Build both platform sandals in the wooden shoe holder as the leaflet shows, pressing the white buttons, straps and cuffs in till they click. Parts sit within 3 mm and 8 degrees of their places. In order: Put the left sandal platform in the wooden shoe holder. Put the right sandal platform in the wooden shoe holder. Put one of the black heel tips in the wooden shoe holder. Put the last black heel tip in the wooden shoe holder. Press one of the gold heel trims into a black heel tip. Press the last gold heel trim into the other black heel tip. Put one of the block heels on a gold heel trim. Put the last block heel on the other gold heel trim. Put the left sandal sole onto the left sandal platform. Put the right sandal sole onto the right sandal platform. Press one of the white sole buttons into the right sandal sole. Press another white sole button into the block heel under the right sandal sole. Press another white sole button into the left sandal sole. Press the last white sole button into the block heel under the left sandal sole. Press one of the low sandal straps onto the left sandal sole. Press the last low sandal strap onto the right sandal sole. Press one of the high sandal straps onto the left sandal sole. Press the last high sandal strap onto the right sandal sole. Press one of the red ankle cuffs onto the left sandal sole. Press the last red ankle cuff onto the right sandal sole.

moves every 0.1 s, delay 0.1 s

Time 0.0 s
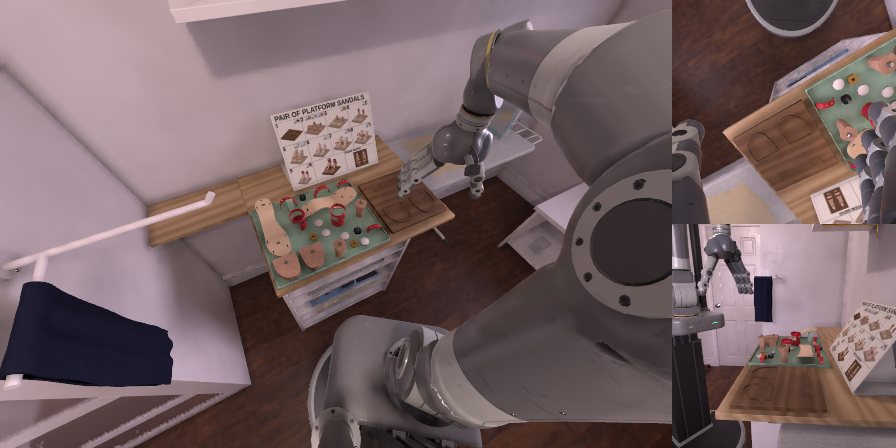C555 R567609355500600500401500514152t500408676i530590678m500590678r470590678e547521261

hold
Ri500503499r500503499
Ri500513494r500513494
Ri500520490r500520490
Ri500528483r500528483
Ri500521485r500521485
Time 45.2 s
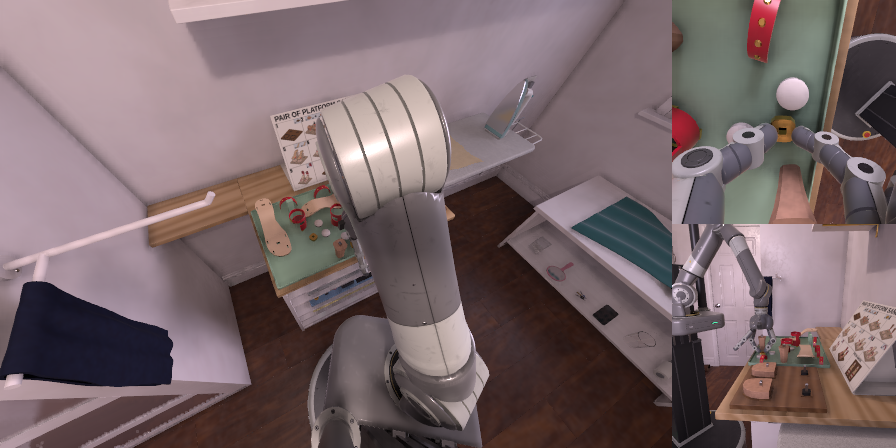C555 R519680358500600500546500411013t500481676i530624658m500518678r470622659e513535296

Rt500504500r500503498
Rt500505500
hold
Rt500505500
Rt500506500
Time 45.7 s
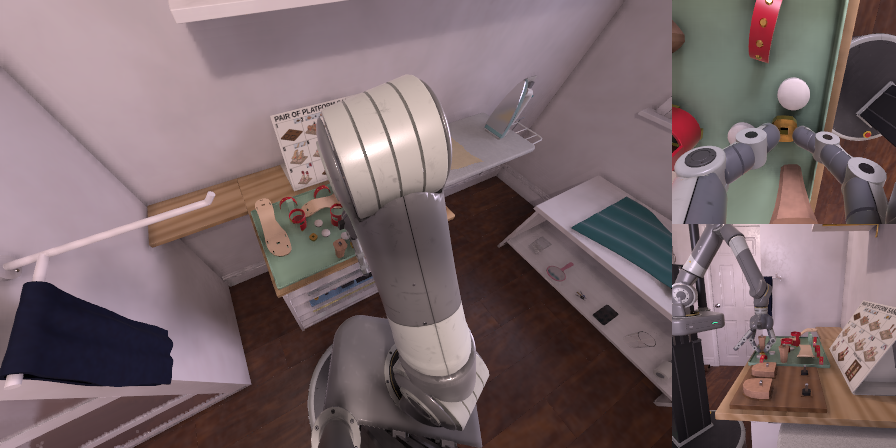C555 R519680359500600501546501411012t500484676i530624658m500519678r470624657e513535296

hold
Rt500501499m500498499
Rt500504498i500499500m500492498r500498502
Rt500507497i500496503m500486496r500493506
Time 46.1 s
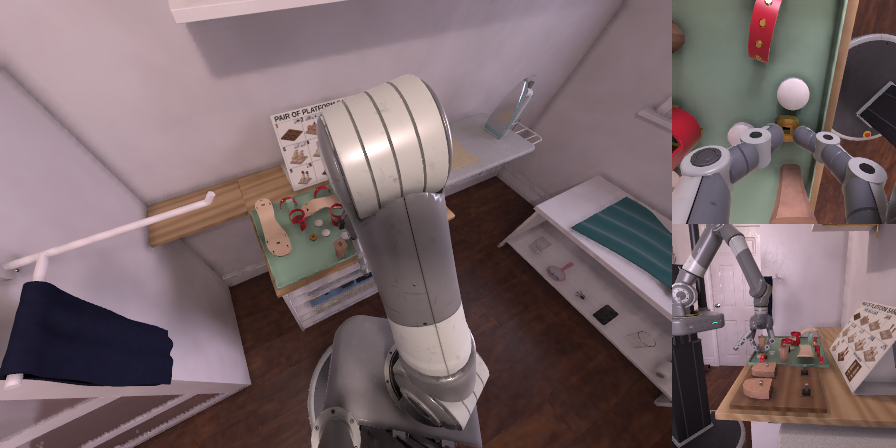C555 R519680359500600500546501411008t500488676i530624658m500519678r470625657e513535295

Rt500509496i500492506m500483494r500493506
Ri500493506m500485494r500492506
Ri500495504r500492506
R500501500i500497502r500492506
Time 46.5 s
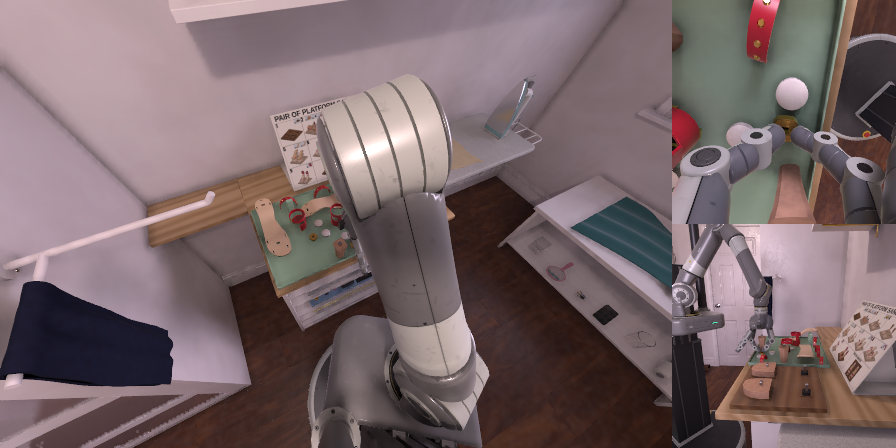C555 R519680358500600500546500411004t500489675i530612668m500517678r470616664e513535295

Rr500492505
Ri500498501r500492505
R500500500i500498501r500492505
Ri500496502r500492505
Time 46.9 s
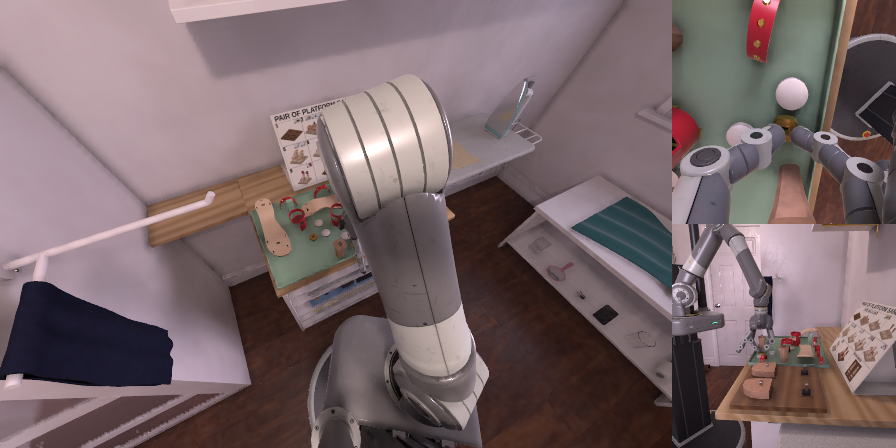C555 R519680358500600500546500411004t500489675i530608670m500517678r470607670e513535295

R500498500i500495503r500492504
R500495500i500495503
R500490500i500495503r500496502
R500487500r500496501
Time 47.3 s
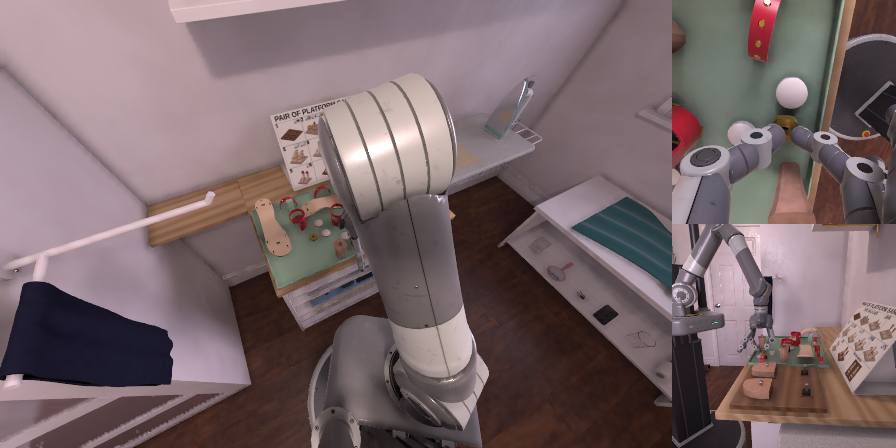C555 R519679358500600500546500411004t500489675i530603673m500516678r470598675e514534294

R500487500
R500490500
R500495500
hold
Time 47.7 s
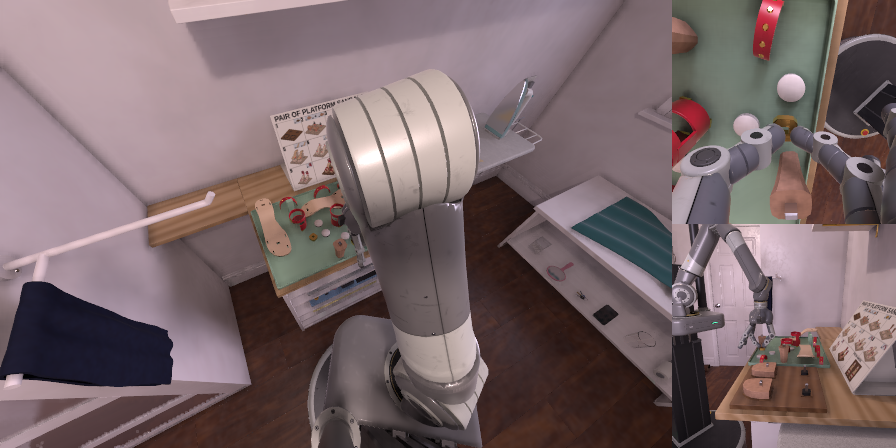C555 R519674358500600500546500411004t500489675i530601674m500516678r470594676e516532291

hold
hold
R504494506500497500500
R509488513500493500500
R517485525500487500500
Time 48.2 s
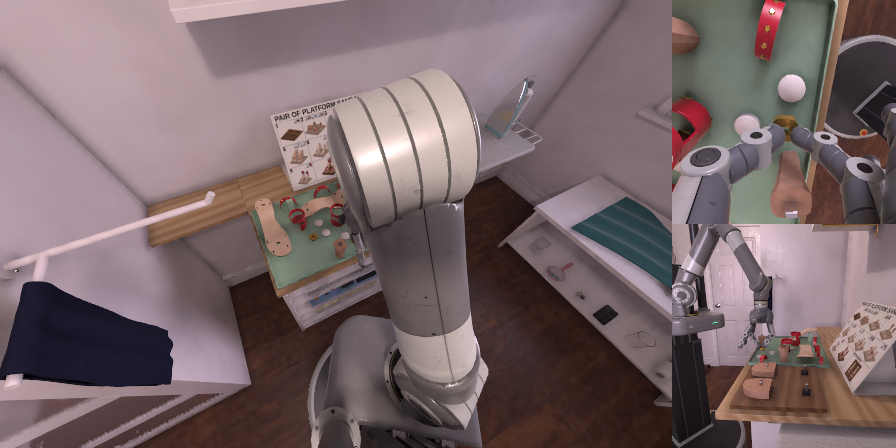C555 R520673359500600500548500412004t500489675i530601674m500516678r470594676e516532291

R524484535500481500500
R531484545500476500500
R536485551500472500500
R537488553500471500500
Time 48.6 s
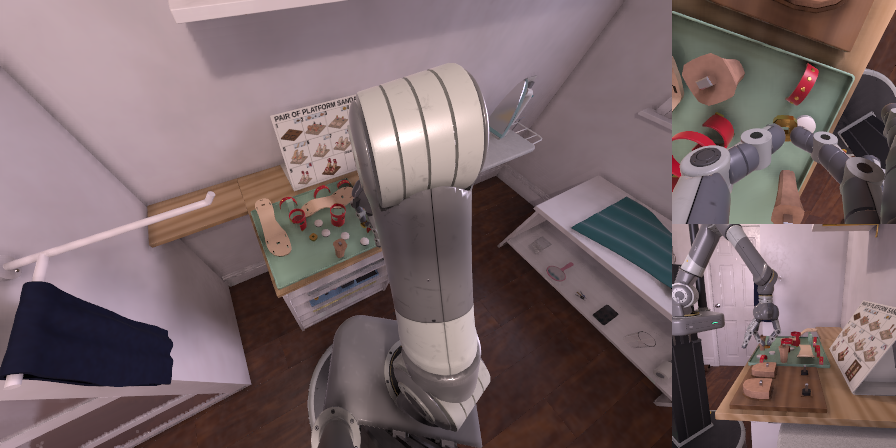C555 R530665374500600500570500429004t500489675i530601674m500516678r470594676e521534298

R537492553500471500500
R537496553500471500500
R537499554501471500500
R537502554501471501500
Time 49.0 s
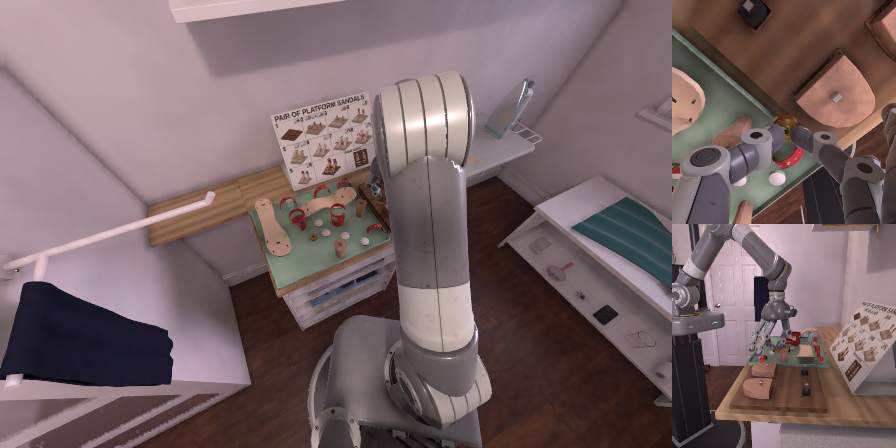C555 R546662398500600499594499467004t500489675i530601674m500516678r470594676e529542315

R536505553501471501500
R535507551501472500500
R533507548501474500500
R530507544502476500500
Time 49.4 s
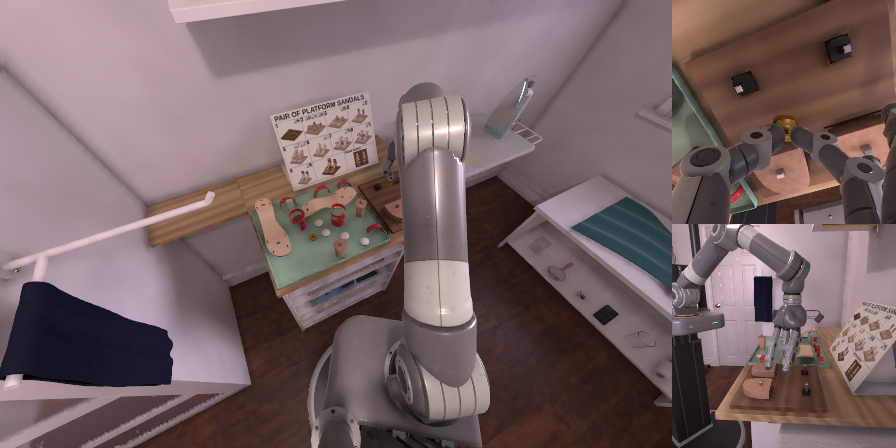C555 R562663422500600498599500511004t500489675i530601674m500516678r470594676e541558333

R527508539502479500500
R519507528501485500500
R510506517501491500500
R504503508501496500500
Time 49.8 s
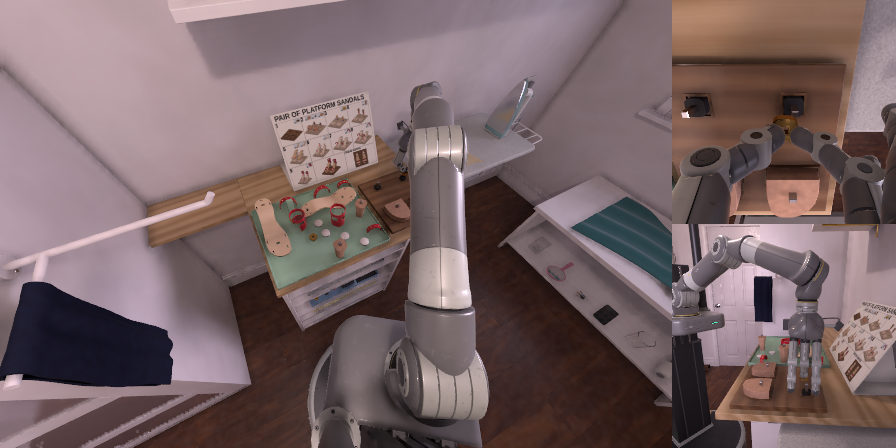C555 R574667438500600499591500541004t500489675i530601674m500516678r470594676e552577345

R501501503501499500500
hold
hold
hold
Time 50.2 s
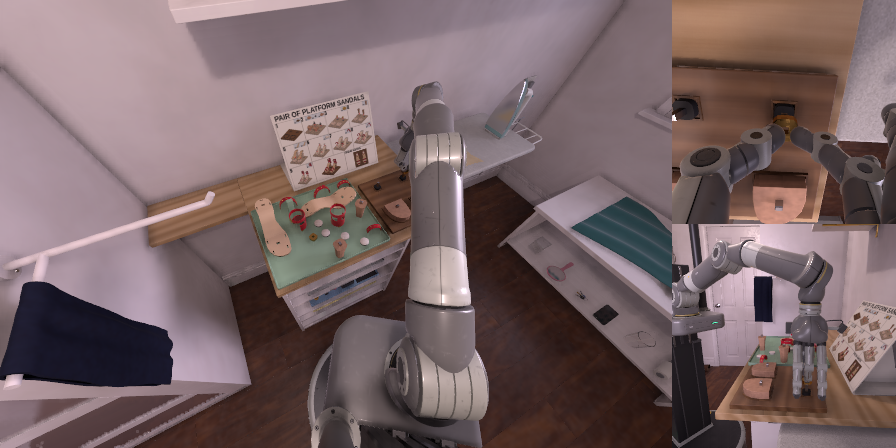C555 R575667441500600499590500545004t500489675i530601674m500516678r470594676e553580346

hold
hold
R500501500
R500502500
R500504500
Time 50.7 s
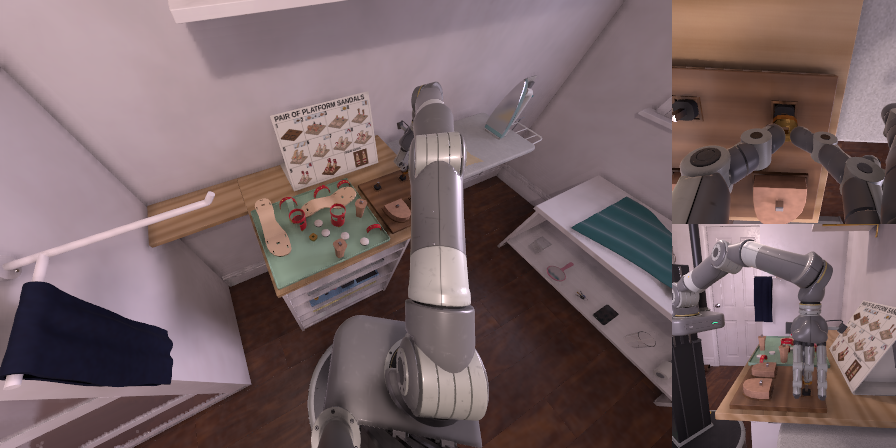C555 R575668441500600500590500544004t500489675i530601674m500516678r470594676e553580346

R500505500
R500505500
R500505500
R500505500
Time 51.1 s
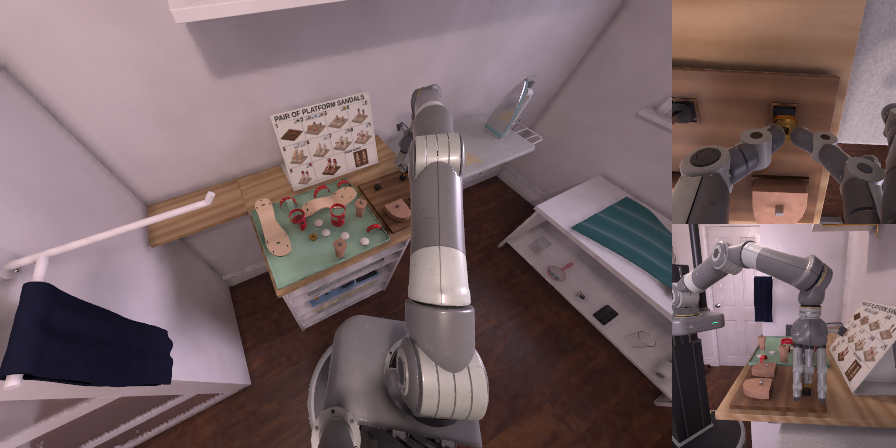C555 R575670441500600500590500544004t500489675i530601674m500516678r470594676e553581346

R500505500
R500504499
R500504499
hold
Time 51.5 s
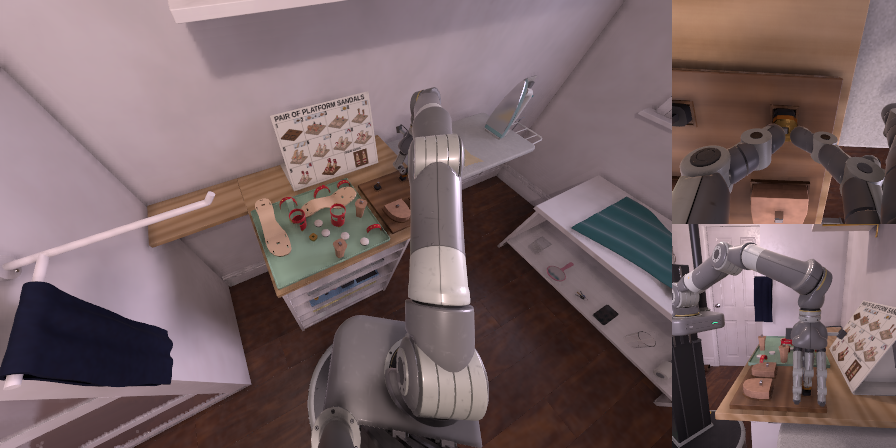C555 R575672441500600500590500544004t500489675i530601674m500516678r470594676e553581347

hold
hold
R500501500t500507497i500501499m500486495r500502500
R500503500t500502499i500509494m500491497r500512494
R500504500t500494500i500514491m500499499r500518490
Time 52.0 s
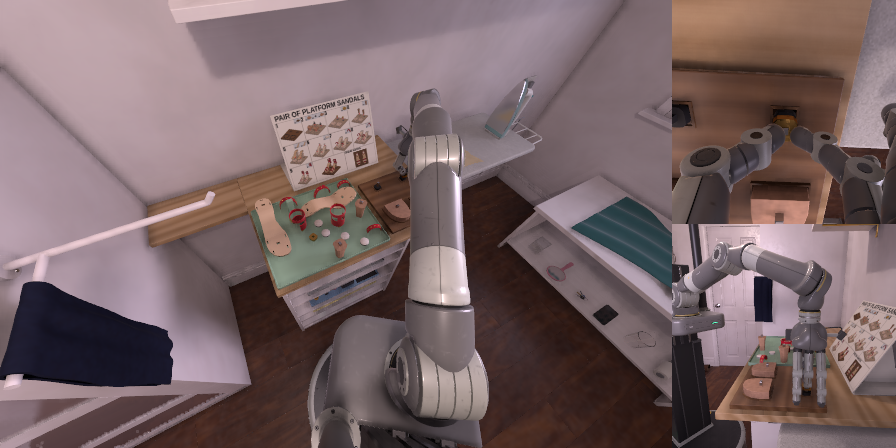C555 R575673441500600500590500544004t500489675i530600674m500516678r470595676e553582347

R500503500t500492501i500516489m500502500r500522486
R500503500t500489501i500515488m500504500r500517488
R500502500t500491501i500512490r500511492
Rt500496500r500507495
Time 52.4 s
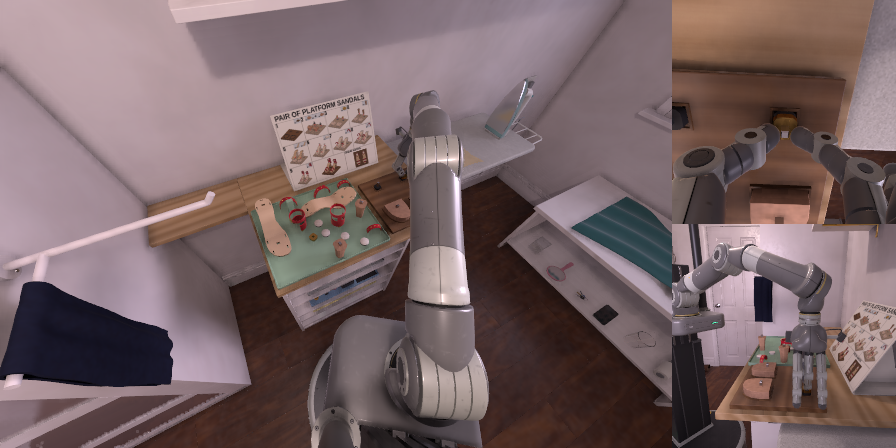C555 R575674441500600500590500544012t500482676i530617663m500518678r470617663e553582347

Ri500504497r500504497
Rr500502498
R499497500500499500500
R495483496500495500500t500503499i500498502m500495499r500499500
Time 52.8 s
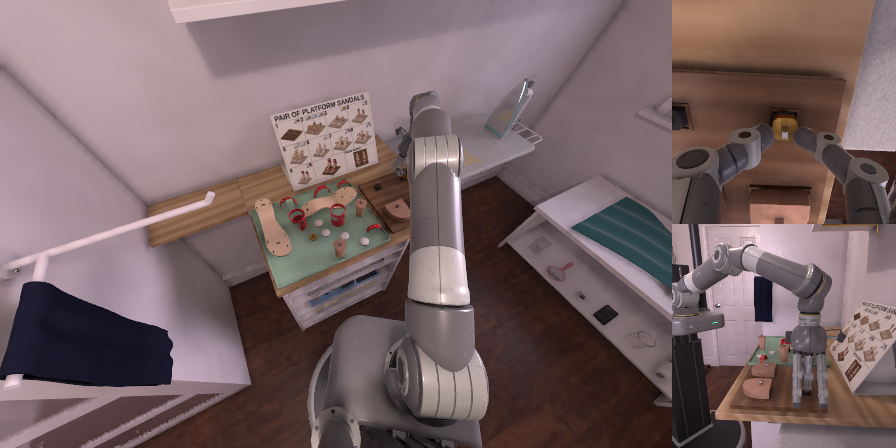C555 R575674441500600500590500544019t500478676i530625656m500520678r470624658e553582347

R490469491500489500500t500502500i500500501m500498500r500501499
R481463484500479501500t500503499i500498501m500496499r500500501
R472466478499469501500t500501501i500500499m500500501r500502499
R464470472499460500500t500502500i500499500m500496499r500499501
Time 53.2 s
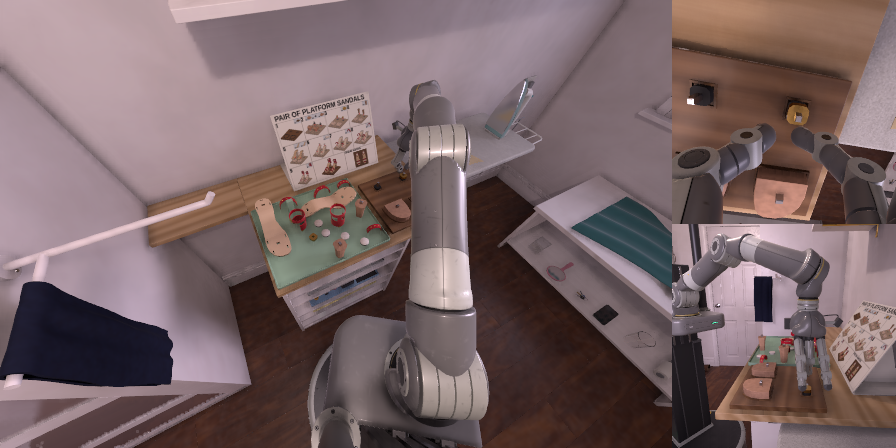C555 R570663437500600500580500560014t500480675i530624657m500517677r470625657e551572342

R459473467499455500500t500500501m500501501r500499500
R457477466499454501500i500503497r500499500
R457481466498453501500i500506495r500501499
R457486466498452501500
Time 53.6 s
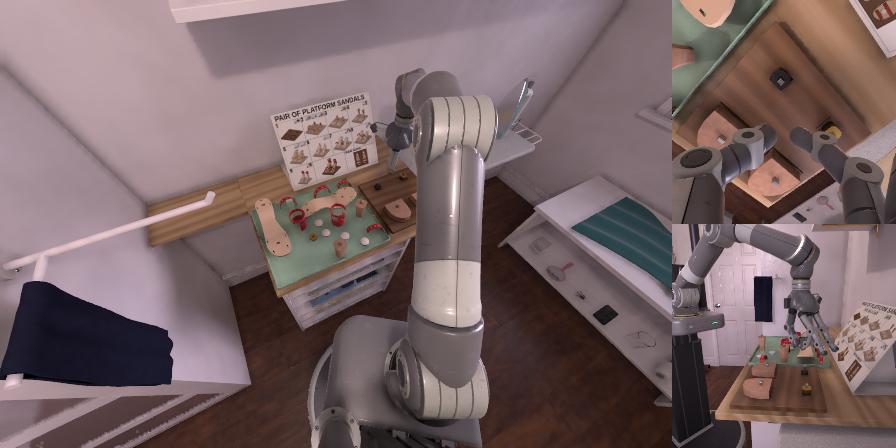C555 R553651423499600500526500597013t500481676i530618663m500516678r470623658e546553329

R457489466499453502500i500505496
R458492466499453502500i500503497
R458495466499453502500
R457500466499453502500
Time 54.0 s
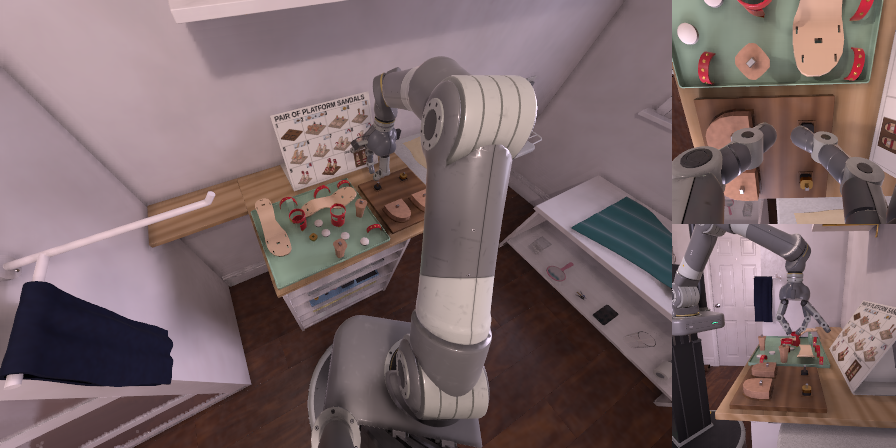C555 R534646408498600499454500589014t500480676i530623658m500517678r470625657e545541317

R457504466499454502500
R458508467500454502500
R458512467500453502500
R458517466500454502500
